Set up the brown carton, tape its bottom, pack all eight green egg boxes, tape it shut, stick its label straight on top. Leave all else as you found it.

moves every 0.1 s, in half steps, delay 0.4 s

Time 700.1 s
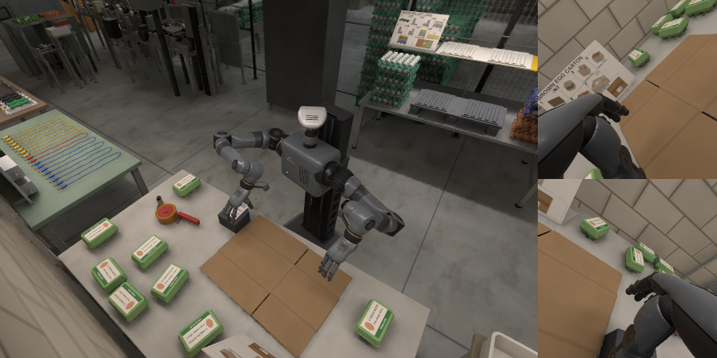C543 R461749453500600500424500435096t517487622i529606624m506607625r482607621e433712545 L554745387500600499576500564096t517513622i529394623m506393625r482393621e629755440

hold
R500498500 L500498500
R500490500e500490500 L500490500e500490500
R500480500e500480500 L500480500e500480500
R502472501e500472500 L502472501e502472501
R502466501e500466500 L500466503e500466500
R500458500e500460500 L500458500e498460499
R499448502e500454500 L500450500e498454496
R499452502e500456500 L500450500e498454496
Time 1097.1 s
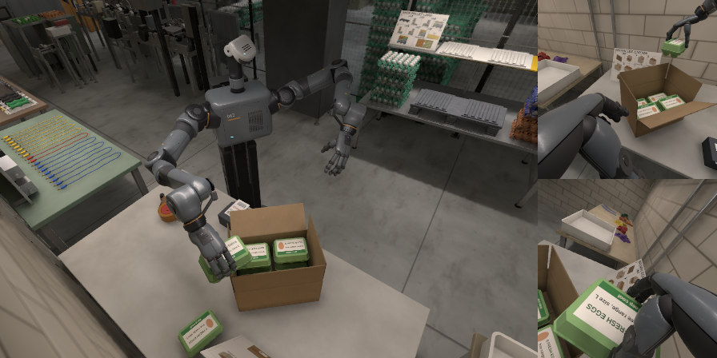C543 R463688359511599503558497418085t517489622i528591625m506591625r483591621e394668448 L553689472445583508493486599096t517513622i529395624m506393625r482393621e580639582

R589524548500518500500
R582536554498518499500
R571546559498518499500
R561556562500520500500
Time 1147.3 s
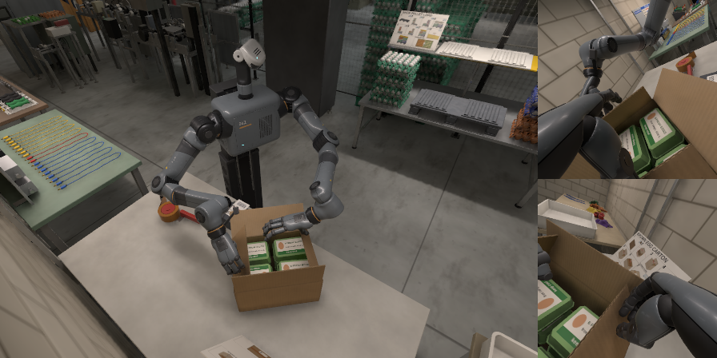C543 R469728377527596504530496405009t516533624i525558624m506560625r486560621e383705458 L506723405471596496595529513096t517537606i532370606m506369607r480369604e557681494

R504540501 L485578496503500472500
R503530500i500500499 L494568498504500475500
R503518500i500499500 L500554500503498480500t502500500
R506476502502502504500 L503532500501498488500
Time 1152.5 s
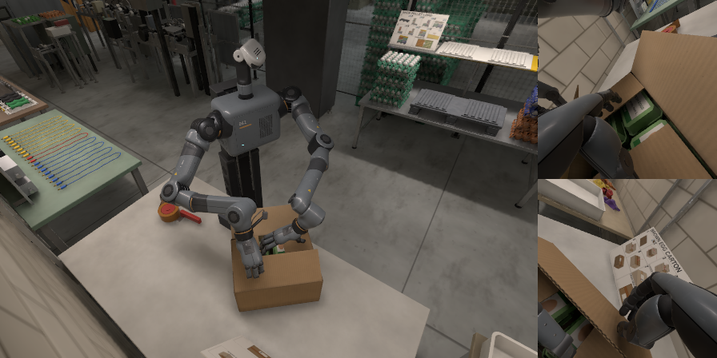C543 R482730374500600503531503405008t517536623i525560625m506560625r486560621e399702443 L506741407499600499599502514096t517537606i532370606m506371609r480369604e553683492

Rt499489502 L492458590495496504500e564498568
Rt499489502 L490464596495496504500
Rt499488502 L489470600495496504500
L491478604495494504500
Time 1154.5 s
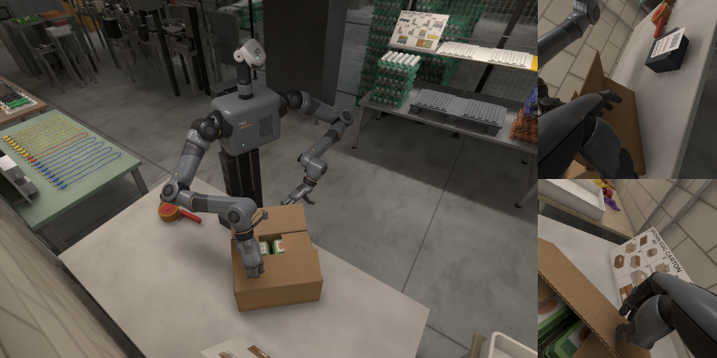C543 R483730374500600503531503405012t517532624i525560625m506560625r486560621e399702443 L524747458504595468591510540096t516537606i532370606m506369608r480369604e588692558

Rt499493501 L504456455512500501500
L505464451509500502500
Rt499493500 L508480443
L509494439499498502500r500497498
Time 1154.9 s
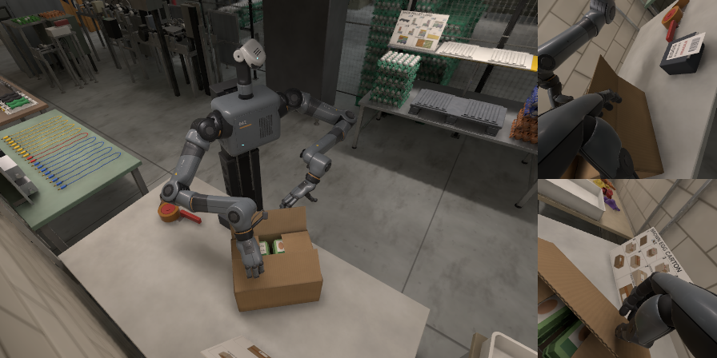C543 R483730374500600503531503405012t517532625i525560625m506560625r486560621e399702443 L524735449504596474591508541096t516537606i532370606m506369608r480370604e589688547

Rt499493500 L508496436494498501500
Rt499494501 L509506439
L508526446496496499500r500498498e482506464
Rt500495501 L507538450496496499500
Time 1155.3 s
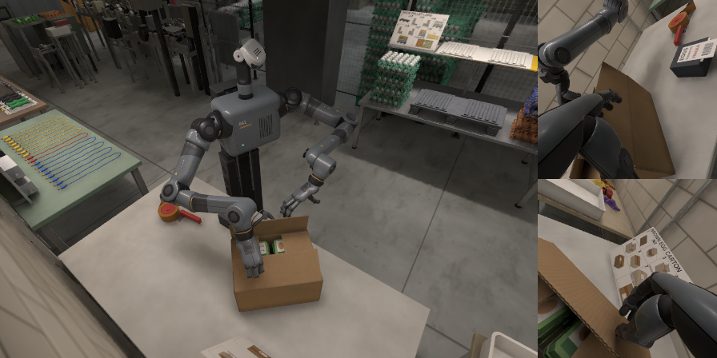C543 R482730374500600503531503405011t517532624i525560625m506560625r486560621e399702443 L526728439503598480591505541096t516537606i532370606m506369608r480371605e588685535

L506540452496498499500
R501514506 L507544458496500499500
R498532516497500500500t501495501 L505552466496500499500r500501501
R497546520 L504552478496498499500r500501502
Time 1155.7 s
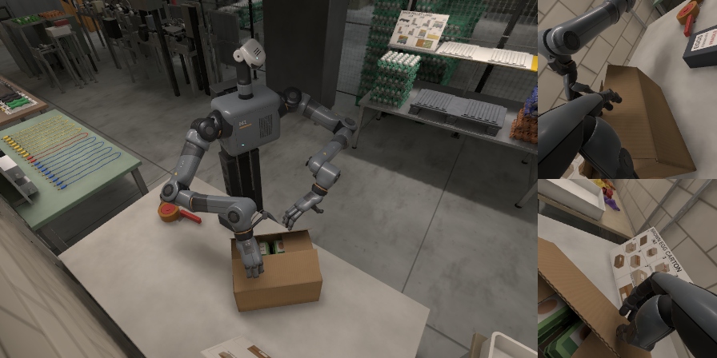C543 R482730374500600503531503405012t516532623i525560625m506560625r486560621e399702443 L528730426503597477591507541096t516537606i532370606m506369608r479368603e584686526

R498550516497500500500t501497501 L503546490497498498500r500502501
R500548510497500500500 L501538496498498496500
R500544507t501498501 L498532499m500503502
R500534503t501499501 L500524500
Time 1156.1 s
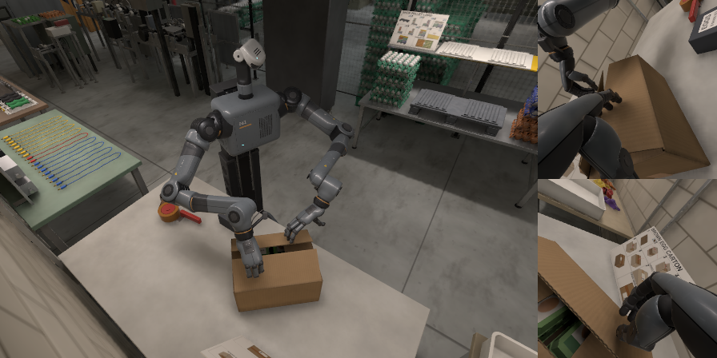C543 R482732376500600502531502405012t516531623i525560625m506560625r486560621e398703444 L529739417503596473591509540096t516537606i532370606m506368607r479367602e580690521

Lm500503502
Rt501500501 Li500502502
Li500503502m500502501
Rt502501500 Lm500502501
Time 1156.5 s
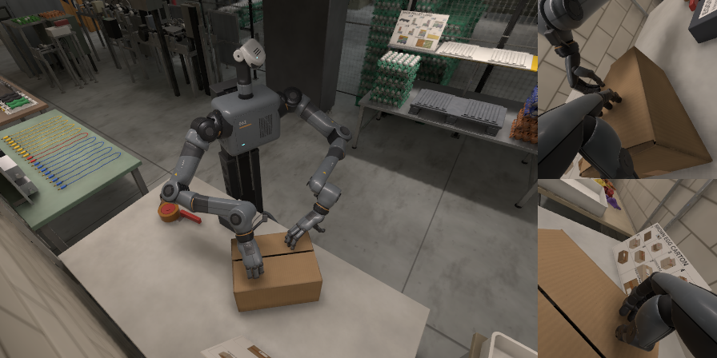C543 R482740379500600500531500405013t516530624i525560625m506560625r486560621e397706448 L529746415503595470591510541096t516537606i532369605m506367606r480369603e578693521

Li500503503m500502501
R502490491 L498490513
R503460477t502501500 L495460536i500503503
R505434466498500499500e510472470 L493436555
R505426466t500502499 L492428560i500501500
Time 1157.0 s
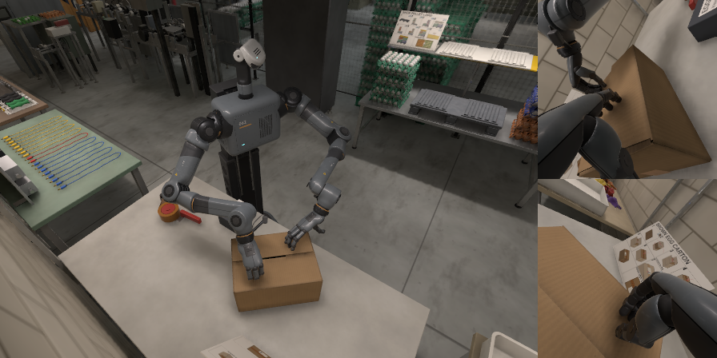C543 R482742379500600500531500405012t516531625i525560625m506560625r486560621e397707448 L529747415503595470591510541096t516537606i532369605m506369607r480369603e577694521

R502416474t500502499 L493416545i500499499r500500501
R501400486t499501499 L496398522500500500500m500499500e522452507
R501414496t499500500 L497412508m500499499
R500456500 L498454503i500499499m500499499
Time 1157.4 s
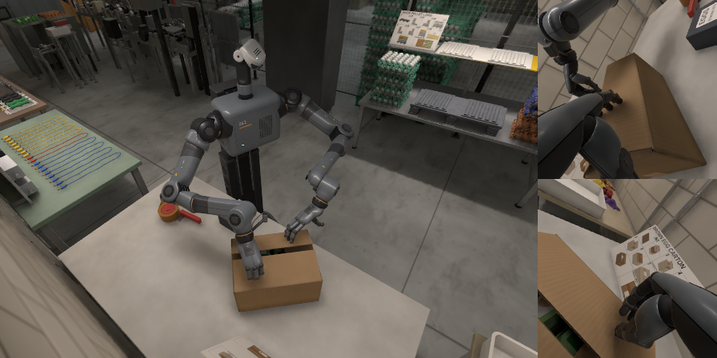C543 R482734375500600500531500405011t518532624i525560625m506560625r486560621e398704445 L528739422504595470591509541096t516537606i532372608m506369608r479369603e582691526

hold
hold
hold
hold
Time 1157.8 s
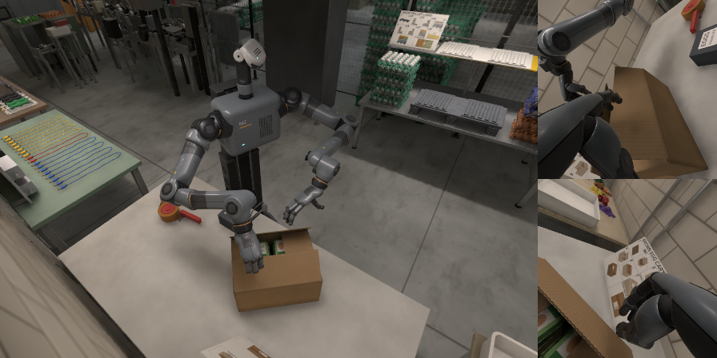C543 R483715371500600500531500405010t517534623i525560625m506560625r486560621e401697439 L528720428504595470591509541096t516537606i532371607m506370608r479369604e587683530

R480500490 L506490505500502500500
R461500478 L514480508498504499500
R442500464 L522476514498504499500
R430500457 L528476519
